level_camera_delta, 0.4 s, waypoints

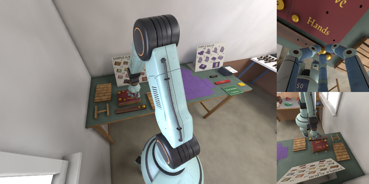R -31 623 486, 0 100 -1, 96 0 27, 13, tips 0 -14 146, 12 7 146, -13 8 146. Base. Head -43 50. Camera 731, 0 76 65, 100 0 0

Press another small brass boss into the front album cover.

R502511600500506499487t500505498i494497497m505497497 E501500
